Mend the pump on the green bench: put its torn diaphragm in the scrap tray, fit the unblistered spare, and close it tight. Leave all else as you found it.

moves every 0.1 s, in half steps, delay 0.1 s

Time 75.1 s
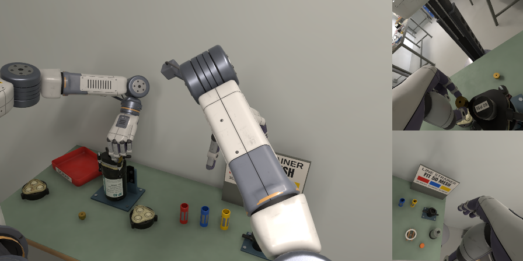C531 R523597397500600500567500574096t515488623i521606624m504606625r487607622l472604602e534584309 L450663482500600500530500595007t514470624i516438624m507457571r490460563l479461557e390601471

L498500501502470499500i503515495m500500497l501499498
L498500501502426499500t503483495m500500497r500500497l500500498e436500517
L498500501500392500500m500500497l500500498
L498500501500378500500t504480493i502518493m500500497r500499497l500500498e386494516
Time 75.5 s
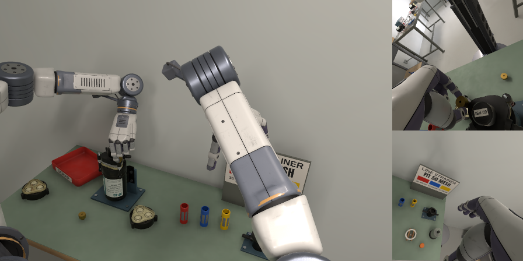C531 R523597397500600500567500574096t515488623i521606624m504606625r487607622l472604602e534585309 L451663482500600501501499600007t513469624i517439624m507457567r490460560l479460554e385601473

L497500500500376500500t505477492i502521492m500500497l500499498
Re500498500 L497500500499376498500t506474490i504523490e380482500
L497500500499384498500t507472489i505526489m500499498r500499499l500499499
L499500498499394498500i503527488l500499499e416464489
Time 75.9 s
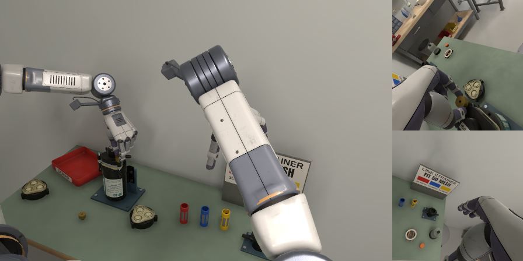C531 R523597397500600500567500574096t515488623i521606624m504606625r487607622l472604602e534584309 L451663482499600501427499568005t512468623i522439625m507456564r490459557l478459552e363600475

L499500498502402499500t511469486i500530484m500499499r499499499
L499500498502414499500t509470487i504527487r499499499
L499500498499426498500t506475490i504523490
L500500497499432498500t504478492i504520492
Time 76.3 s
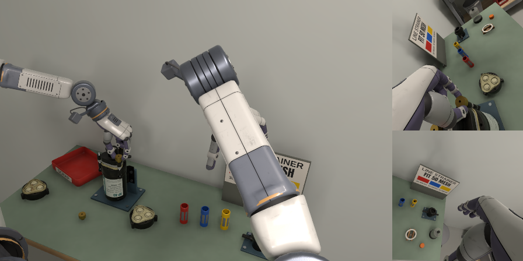C531 R523597397500600500567500574096t515488623i521606624m504606625r487607622l472604602e534585309 L450663482499600500401499512006t516468624i515439624m507455563r490458556l478458551e351593473

L500500497500434500500t503482494i503517494
L501500494500434500500t502483495i502515495r500499500e500494500
L502500496500432500500t503484495e498526504
L502500499500430500500t504485495i503514495e505542506
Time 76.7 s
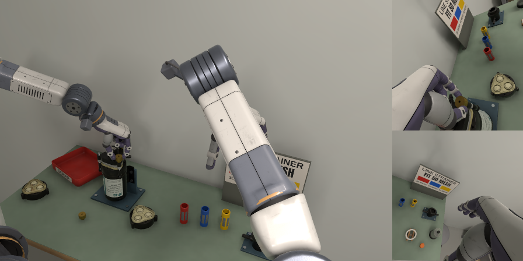C531 R523596397500600500567500574096t515488623i521606624m504606625r487607622l472604602e534585309 L450663482500600499405499467007t515469624i515438625m507455563r490457556l478458551e349587472

L502500499503418500500t504486495i502514495
L502500499503406500500t504485495i503516494
L503500498503392500500t503481493i503520492e573502512
L504500499501384502500t503477491i504524490
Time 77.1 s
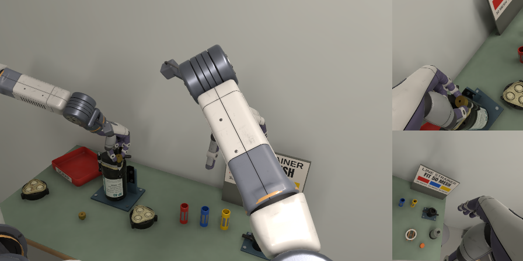C531 R523597397500600500567500574096t515488623i521606624m504606625r487607622l472604602e534584309 L450663482500600499438500421007t516468624i515438625m507455563r490457556l478458551e353593473

L503500500501378502500t504475490i505525489e612500505
L503500500501376502500t504474490
L503500500501376502500e609512493
L503500500500378503500t504475490i505523490e604514487
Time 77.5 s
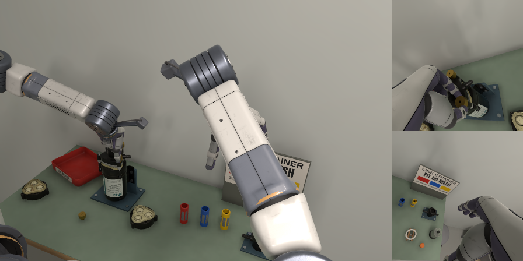C531 R523596397500600500567500574096t515488623i521606624m504606625r487607622l472604602e534584309 L450663482501600499515499401007t516469624i515438624m507455563r490457556l478458551e372594474

L502500499500378503500t504476491i504521492e599492480
L503500500500378503500t504478492e595468474
L504498502500402503500t505489497i494510496e577460474
L500496500500448503500t503501500i501500500
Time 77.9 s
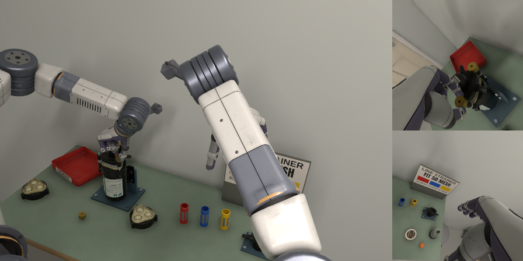C531 R523596397500600500567500574096t515488623i521606624m504606625r487607622l472604602e534584309 L450663482501600500582499443006t512468623i518438625m507455563r490457556l478458551e390592471

L499496498500510500500t502502500i502499500
L498494501500568500500i502500500e466476507
L498492501500606500500
L500492500500620500500e428466513
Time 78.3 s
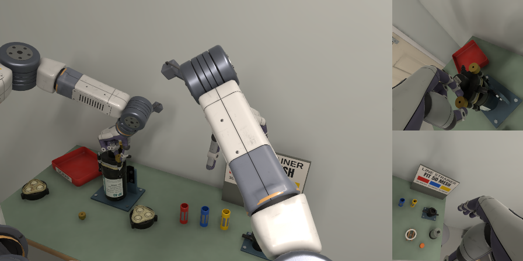C531 R523597397500600500567500574096t515488623i521606624m504606625r487607622l472604602e534584309 L450662482500600500572500431010t514471624i520437625m507455563r490457556l478458551e393588470

L500494500500622500500i500503499e409472514
L500494500500622500500t500499500
L499496498500622500500e393492508
L499498498500622500500i500501500
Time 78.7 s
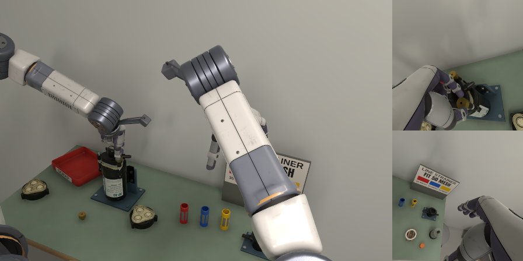C531 R523597397500600500567500574096t515488623i521606624m504606625r487607622l472604602e534584309 L450661482500600500498500400009t515471624i521439624m507455563r490457556l478458551e376582472

L500500500499618498500e394504497
L500502500499616498500i500501500
L502500499499606498500e439492490
L500500500499588498500
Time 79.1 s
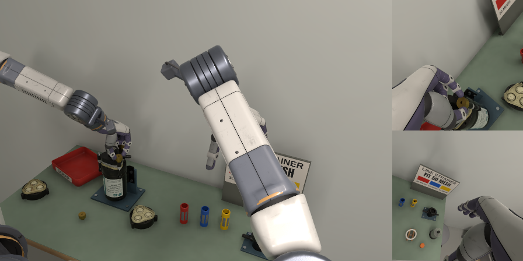C531 R523597397500600500567500574096t515488623i521606624m504606625r487607622l472604602e534584309 L450661482499600500427499432009t515470624i521438625m507455563r490457556l478458551e357583472

L500500500499572498500i500502500
L498500501499562498500i499503500
L500500503499562498500e487522502
L500500503500564500500i500502499e487548507
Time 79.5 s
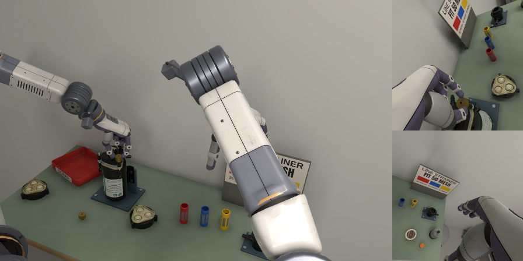C531 R523597397500600500567500574096t515488623i521606624m504606625r487607622l472604602e534584309 L450661482499600500403499474008t515470624i520439625m507455563r490457556l478458551e351581471

L498502501500566500500i500502499
L498502501500566500500
L500500500500576500500i500502499
L499500498500588500500
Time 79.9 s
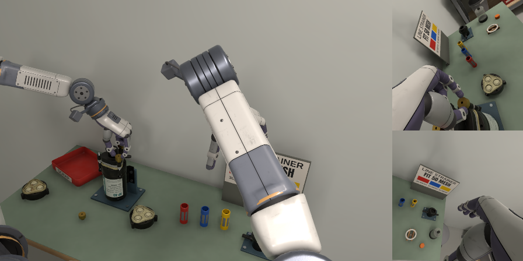C531 R523597397500600500567500574096t515488623i521606624m504606625r487607622l472604602e534584309 L450661482499600500402499518008t515470624i520439625m507455563r490457556l478458551e350590472

L499502498499598498500
L500504500499608498500e580528509
L500504500500618500500
L500506500500624500500
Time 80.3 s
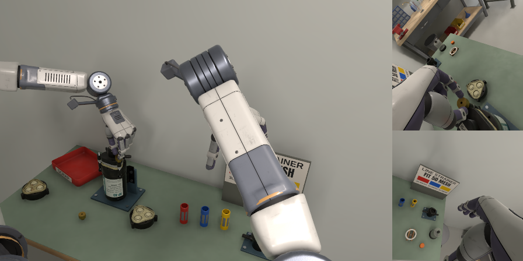C531 R523596397500600500567500574096t515488623i521606624m504606625r487607622l472604602e534584309 L450661482500600500435500576008t515470624i520440624m507455563r490457556l478458551e360598474

L500508500500624500500i501502500e622512491
L498510501501622502500e619502484
L498510501501608502500t501493499i496501499m499501511r500503509l501503508e599496480
L498508501501566502500t501492498i495503498m499501510r500503508l501503507e557498486
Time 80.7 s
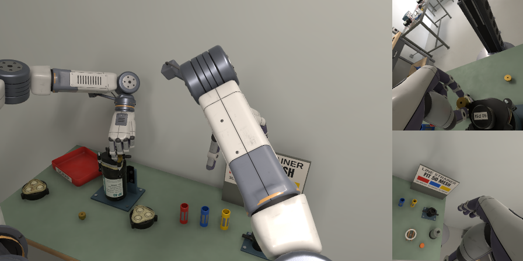C531 R523597397500600500567500574096t515488623i521606624m504606625r487607622l472604602e534584309 L450662482501600500512500599009t515471624i521439625m507455563r490457557l478458551e383600473

L500504500501524502500t501490498i497504498m500500506r500501505l501501504e521498495
L500504500t499490497i500507498m500500499
Lt499489497i501508498r500499498l500499499
Lt499488497i501509498m500500498
